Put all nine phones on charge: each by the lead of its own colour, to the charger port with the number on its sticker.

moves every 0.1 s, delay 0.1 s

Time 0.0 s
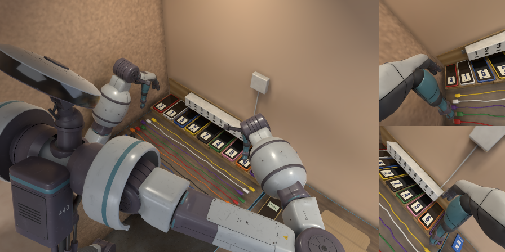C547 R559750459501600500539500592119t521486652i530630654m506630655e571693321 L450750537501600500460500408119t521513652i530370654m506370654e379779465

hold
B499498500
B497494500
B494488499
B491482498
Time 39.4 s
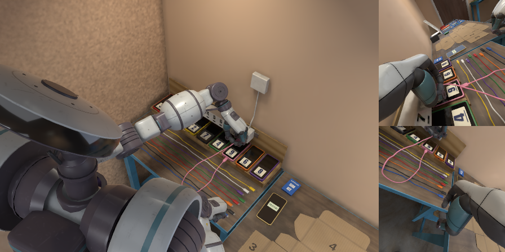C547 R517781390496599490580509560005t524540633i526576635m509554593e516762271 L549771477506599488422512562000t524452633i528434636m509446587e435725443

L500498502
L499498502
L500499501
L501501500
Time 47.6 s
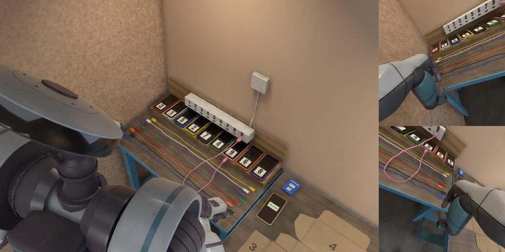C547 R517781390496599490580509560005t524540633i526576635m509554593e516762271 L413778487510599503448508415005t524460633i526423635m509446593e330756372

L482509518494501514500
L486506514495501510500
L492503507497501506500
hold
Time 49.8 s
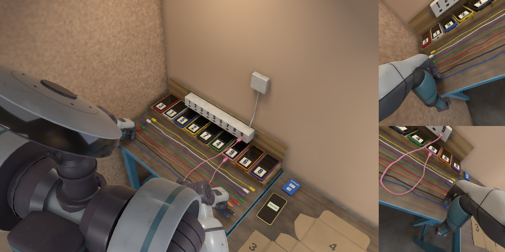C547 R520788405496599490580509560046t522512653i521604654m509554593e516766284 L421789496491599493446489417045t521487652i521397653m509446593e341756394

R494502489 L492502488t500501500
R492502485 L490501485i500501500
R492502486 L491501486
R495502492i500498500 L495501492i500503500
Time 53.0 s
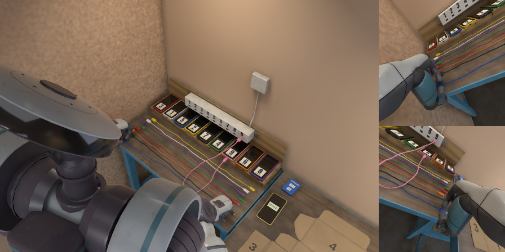C547 R526791400505600503577494564006t525539633i526577635m509554593e522759268 L418792501506600507442509419006t524461633i527423635m509446593e334755385

R503510501 L502510502
R500506500 L500506500
hold
R500504500499500500500 Li499500500
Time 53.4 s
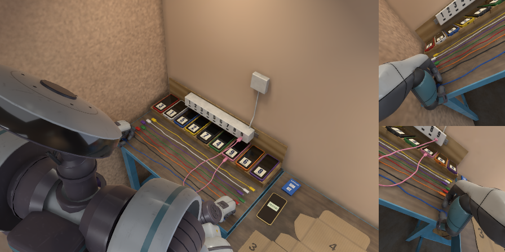C547 R529795402505600505575493566006t525539633i526577635m509554593e524758267 L419796503507599509439511421005t524460633i527423635m509446593e335756386

hold
Rt499500500
Lt500501501
Lt500501502
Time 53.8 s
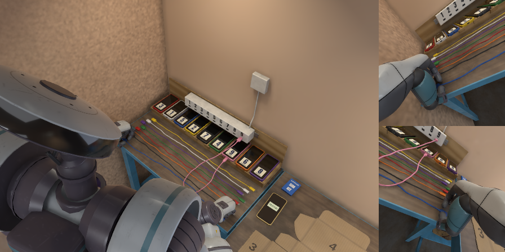C547 R529795402506600505575492566006t524539633i526577635m509554593e524758267 L419796503507599509439511421005t524460632i526423635m509446593e335756385

Lt499501502
Rt500502500i500499500 Lt500500501i500501500
R500503499t500505500i500496500 Lt500496501i501505500
Re504499500
Rt500504500i500496500 Li501505500
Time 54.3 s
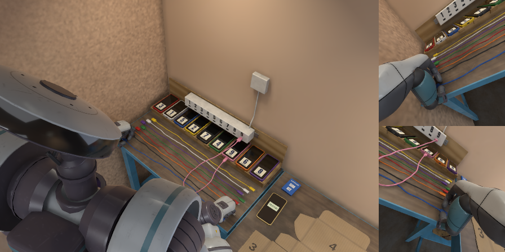C547 R529795401506600505575492566003t524541633i527575635m509554593e524758267 L419796503507599509440511421003t524459633i527425635m509446593e335756385

Ri500496501 L500502501t500498501i500505500
Rt500497501i500499501 Lt500498501i500505500
Rt500501499i500498499m500500499 Lt500497500i501505500
Rt501503499i501497499m500500498 Lt500497500
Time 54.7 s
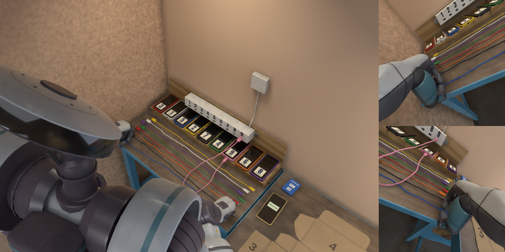C547 R529795401505600505575493566000t524544633i527571635m509554593e525758267 L419796503507599509439511421000t524455633i527431635m509446593e335756385

Rm500500497 Lt500497500i500502500
Lt500499500i500503499
Lt500498499i500504498m500500498
Lm500500497
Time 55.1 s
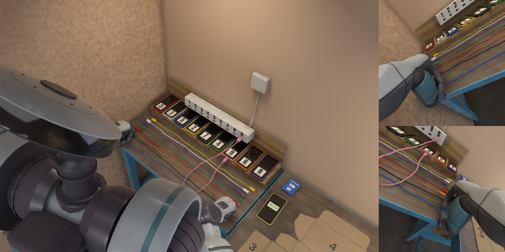C547 R529795401505600504575493566000t524544633i528571635m509554590e525758267 L419796503507599509440511421000t524453633i528434636m509446593e335756385

Lm500500497
Lm500500498
hold
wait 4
R499499500 L500498500
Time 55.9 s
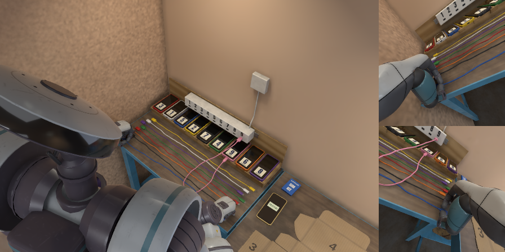C547 R529795401505600504575493566000t524544633i528571635m509554590e525758267 L419796503507599509440511421000t524454633i528434635m509446589e335756385

R498495500 L500494499
R495489497501501499500 L497489496500499499500
R490484492503504498500t500504498i500496498m500500499 L494485491501497498500
R483481485505507496500t500505498m500500498 L488482482502494497500
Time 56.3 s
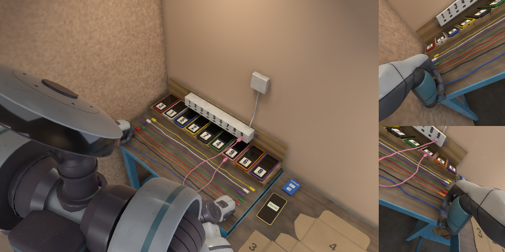C547 R528793401506600505575493566000t524544633i528571635m509554590e524758267 L419794502508599509440512421000t524454633i528434635m509446589e334756385

R479481482506508494500i501495498 L484481476503491496500e496506463
R480483483505508494500t501506498 L485483478503491496500
R485488488504506496500i501494497m500500499e480500489 L490488484502494497500
R493494495503503498500t501507497i501493496e491498494 L495493493501497499500
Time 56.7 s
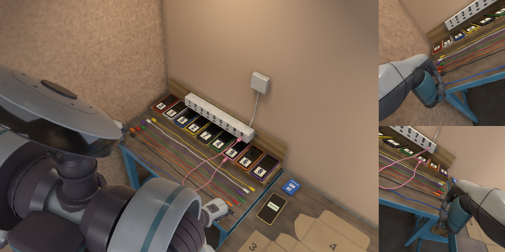C547 R520785395513598512581483557000t524545633i528571636m509554588e513758260 L413786494512598513450518415000t524454633i528434635m509446589e332757372

R498499499e497499498
R500501500e499500501 L500502500499500500500
Rt501508496i501492495m500500499e500500501 L500501500
hold
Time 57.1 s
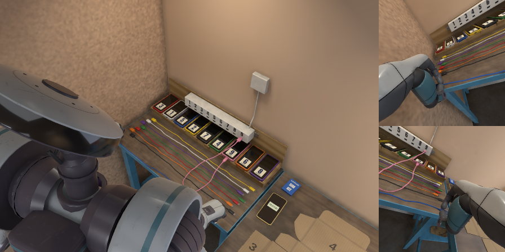C547 R519783393515598514582480554000t524545633i527571636m509554587e510758259 L412784492513598514452519414000t524454633i528434635m509446589e332757369

Rt501509496i502491495m500500498
hold
Rt501510495i502490494
R500500502 L501500501
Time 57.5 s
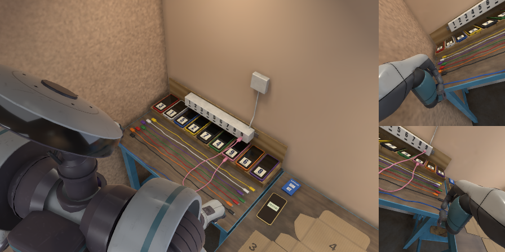C547 R519783393515598514582480554000t524545633i527571636m509554586e511758259 L412784492513598514452519414000t524454633i528434635m509446589e331757369

R498496512499496499500t501511494i502489493m500500499 L505496504502501499500
R497491524498490498500 L510491509503503497500
R496486535498485498500t502512494i503488493e525508533 L515487513505505496500
R496483542498482498500e531508540 L517485516505506496500
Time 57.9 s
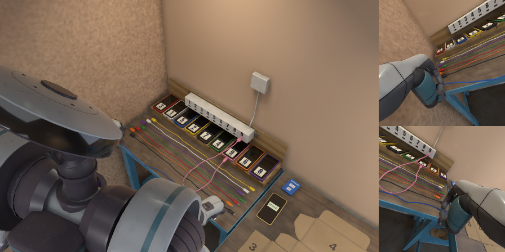C547 R518781398516598514578479560000t524545633i527571636m509554585e513760264 L414782494515597516451522416000t524454633i528434635m509446589e332757371

R495482545498481498500t501513493i502487492m500500499e531507544 L515486514505505496500
R495482545498481498500e530505546 L511490510504504497500
R493482545499481498500t502514492i502486491e529503546 L506494505
R492484544499481499500e528500546
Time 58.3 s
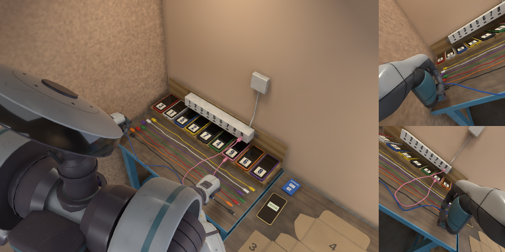C547 R516774417516598514558479578000t524545633i527571636m509554584e525763283 L421776500521595522446530421000t524454633i528434635m509446589e332756377

R489487544498481500500t502515492i503485491m500501499
R487489544498481500500
R484494542498480500500t502516491i503484490m500500499
R481496541498480501500
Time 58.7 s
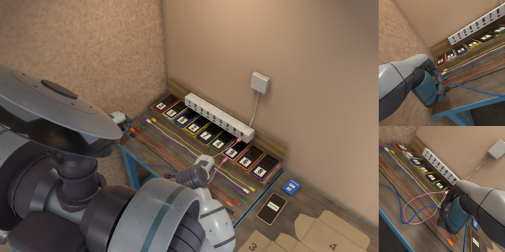C547 R512768435515598515535481592000t525545633i527571636m509555583e535763303 L421775501522595522446531422000t524454633i528434635m509446589e332756377

R479498541498481501500t503517490i504483489m500500499
R477499541498481502500
R477500541498481502500t502518490i504482489m500500499
R477500541498480502500
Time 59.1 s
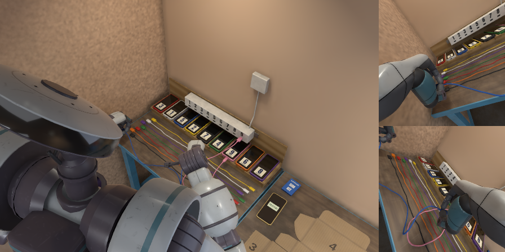C547 R503767452511598514508485599000t525545633i527571636m509555582e540761322 L421776501522595522446531422000t524454633i528434635m509446589e332756377

R477500541497481502500t502519489i504481488m500500499
R477500541497481502500
R477500541498481502500t503520489i505480487m500501499
R477501541498481502500
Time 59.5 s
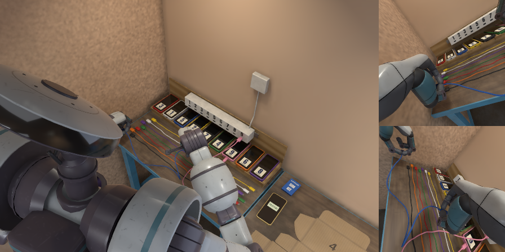C547 R493767470507599512480490598000t525545633i527571636m509555581e543756342 L421776501522595522446531422000t524454633i528434635m509446589e332756377

R476500541497481501500t503521488i505479486m500500499
R476500541497481501500
R476500541498481502500t503522487i505478485m500500499
R476501541498481502500
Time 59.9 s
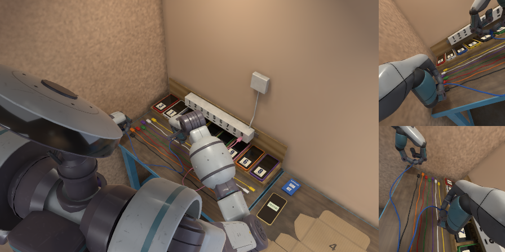C547 R484768487504600508454495589000t524545633i527571636m509555580e542748362 L421776501522595522446531422000t524454633i528434635m509446589e332756377

R477503541497481502500
R479506541496482503500
R487518537495485504500
R497529532495490506500
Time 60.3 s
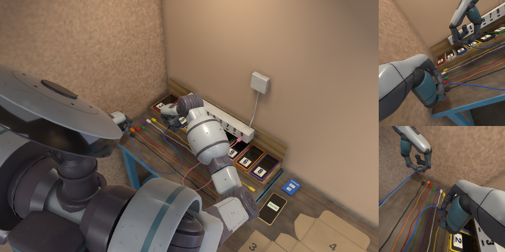C547 R475769504500600503432498573000t524545633i527571636m509556579e535738383 L421776501522595522446531422000t524454633i528434635m509446589e332756377

R506536523494495507500
R511535516495499506500
R512525512497501504500
R509514509
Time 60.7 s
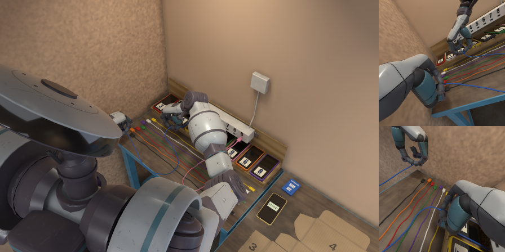C547 R476782514492599494425498567000t524545633i527571636m509556579e527733394 L421776501522595522446531422000t524454633i528434635m509446589e332756377

R505505505
R501502501500500500500
hold
R500500500
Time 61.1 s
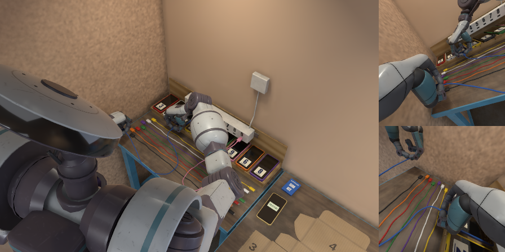C547 R478786517490599492426498567000t524545633i527571636m509556579e525732396 L421776501522595522446531422000t524454633i528434635m509446589e332756377

hold
hold
hold
R502500502
R504500503
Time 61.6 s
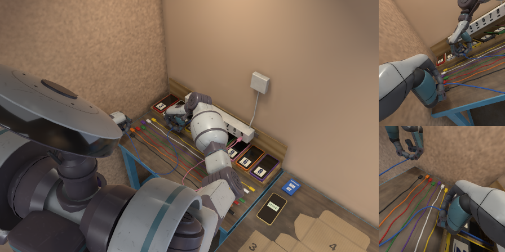C547 R478786517490599493426498567000t524545633i527571636m509556579e525732396 L421776501522595522446531422000t524454633i528434635m509446589e332756377

R504499503
R503500502
R502499502
R502499501
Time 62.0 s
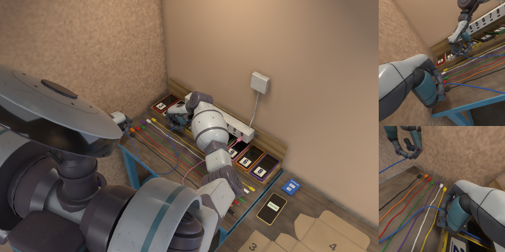C547 R480786518490599492426498567000t524545633i527571636m509556579e525731397 L421776501522595522446531422000t524454633i528434635m509446589e332756377

R501500501
R500501502
R500502503
R500502503
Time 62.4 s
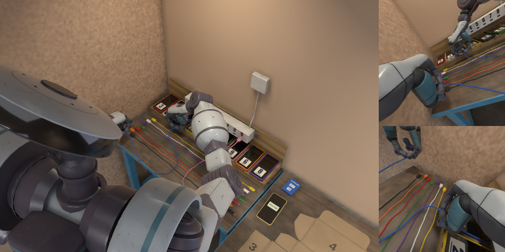C547 R480786519490599493426498567000t525545633i527570636m509556579e525731397 L421776501522595522446531422000t524454633i528434635m509446589e332756377

R501501501
R502500500
R504498500
R504498500
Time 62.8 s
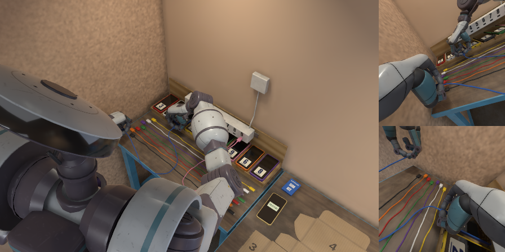C547 R480786519491599493426498567000t525545633i527570636m509556579e525730397 L421776501522595522446531422000t524454633i528434635m509446589e332756377

R503499501
R502501503
R502502504
R504502505
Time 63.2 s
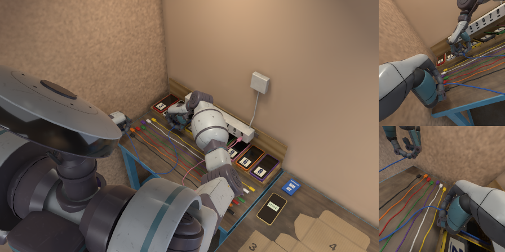C547 R480786519491599492426498567000t525545633i527570636m509556579e525730398 L421775501522595522446531422000t524454633i528434635m509446589e332756377

R506500506
R508500507
R508500506
hold
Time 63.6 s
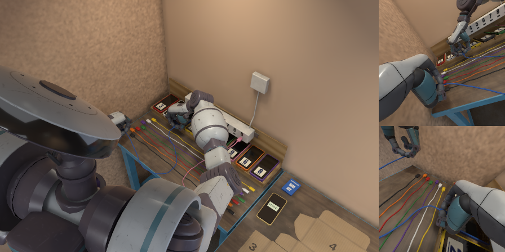C547 R481786520491599493426498567000t526545633i527570636m509556579e524729399 L421775500522595522446531422000t524454633i528434635m509446589e332756377

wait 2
R502500502t500512494i502488493
R499500500t500499500i500499500
Ri500501500
R499498499
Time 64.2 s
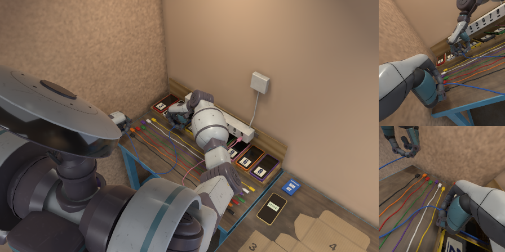C547 R481786520491599493426498567000t526545634i527570636m509556579e524729399 L421775501522595522446531422000t524454633i528434635m509446589e332756377

R497488497500501500500t500499500i500502500
R495477494501503499500t500498500i500502500
R492475491504508497500t500495500i500505500m500499502
R489481487506514496500t499497500m500499507
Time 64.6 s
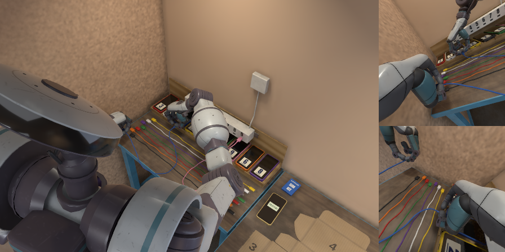C547 R480781519491599494427498569000t526543634i527572636m509556579e526730397 L421776501522595522446531422000t524454633i528434635m509446589e332756377

R487487485507517495500m500500507
R487488485508517495500t499500500m500500508
R487490486508517495500m500500507
R487491486508517495500
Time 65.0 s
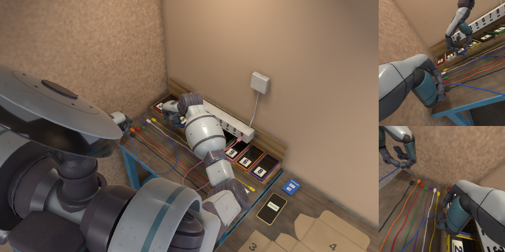C547 R475774514498600506444494583005t525540634i527576636m509555587e530739386 L421776501522595522446531422000t524454633i528434635m509446589e332756377

R487491487508517495500
R487491486508517495500i499500499m500500501
R488491485508518495500
R489491484508518495500
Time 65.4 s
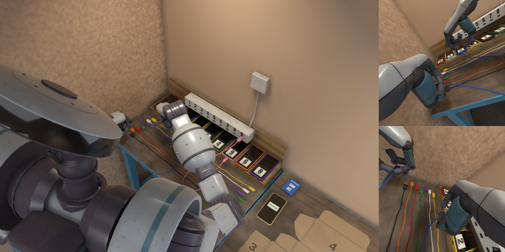C547 R469770508507598517465486593005t525540634i527576636m509555592e526748377 L421776501522595522446531422000t524454633i528434635m509446589e332756377

R489492483507518495500
R491494481507518495500
R493494478507518495500
R497495474507518496500 L502499500
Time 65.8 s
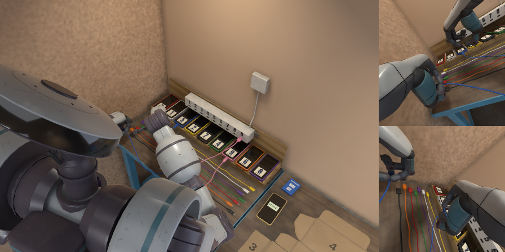C547 R465766501517595526490476596005t525540634i526576635m509555592e516756369 L421776501522595522446531422000t524454633i528434635m509446589e332756377

R504497466506518498500 L514497497499503502500
R511500458505518499500e488518465 L529494494498505504500
R519503452504517501500e496516459 L542491491497507505500
R524505450504516503500e500515454 L551490489496508506500
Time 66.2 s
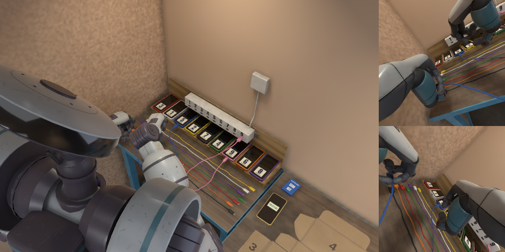C547 R467763487526592530514466593005t525540634i526576635m509555593e508764356 L427775499520596520442528423000t524454633i528434635m509446589e334757381

R526506449503515503500e501513452 L554489490497510507500
R525507448503515503500e500512451 L553490490497512507500
R525506448503515503500e500509451 L549490493498515506500
R525506448502515503500e500507450 L545492495499517504500
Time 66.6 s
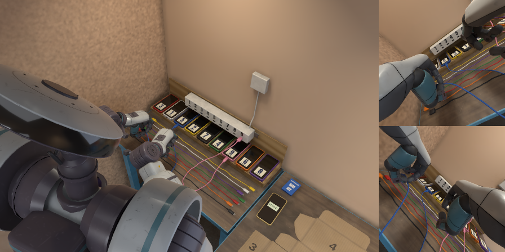C547 R477764466527591531536461585005t525540634i526576635m509555593e508770335 L449770495513598513429519432000t524454633i528434635m509446589e345758395

R525506448502515503500e499504450 L539493498500519503500
R525507448503515504500e499502449 L534495499500519503500
R525506448503515504500e499500449 L530496500500519502500
R525506448502514504500e499498450 L527497501500519501500
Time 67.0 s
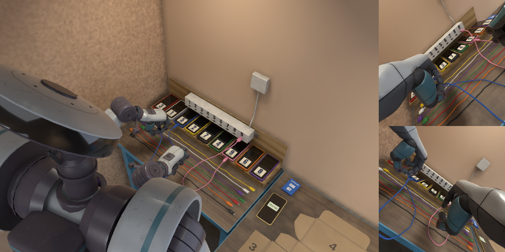C547 R487766444527591531556459572005t525540634i526576635m509555593e509771313 L466767493510599511413514453000t524454633i528434635m509446589e353754411

R526507449500513504500e501496452 L526496502501519501500
R528509451498512505500e503493454 L525496502501519501500
R531512453494510507500e508491459 L525496502501519501500
R533514456490507509500e513489464 L525497503501519501500
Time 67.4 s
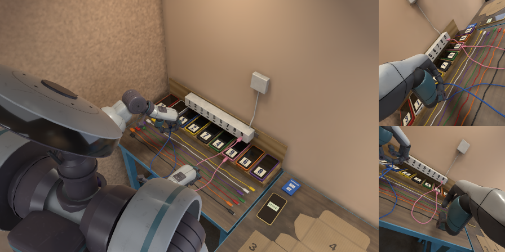C547 R498768422525593528571462559005t525540634i526576635m509555593e510770292 L478766493510599509403512479000t524454633i528434635m509446589e360750423

R534517460486504511500e517489471 L525499502501519501500
R534517465484501512500e520489478 L525496503502519501500
R533518468484500512500e522489482 L524497502501518501500
R531517469484500511500e521489485 L525497502501518501500
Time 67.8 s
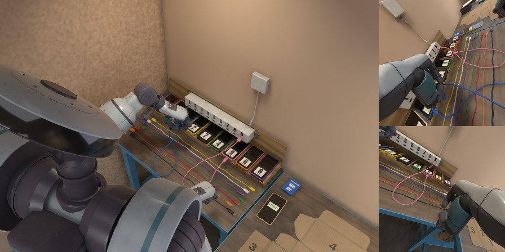C547 R512775405512599511579484559005t525540634i526576635m509555593e517764279 L488765494510599509401510508000t524454633i528434635m509446589e369744433

R526513474487500510500e517491489 L525497502501519502500
R520509481490499508500 L525496503501519502500
R511506489 L525498502501519502500
R504501497498500501500 L526496503501518501500
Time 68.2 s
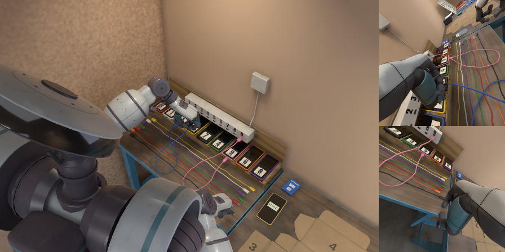C547 R523781393497600492579507560005t525540634i526576635m509555593e524760273 L499764495510599508407507535000t524454633i528434635m509446589e382739441

L527499505500518502500
L528505507499517504500
L528512514496512506500
L525519518493507508500
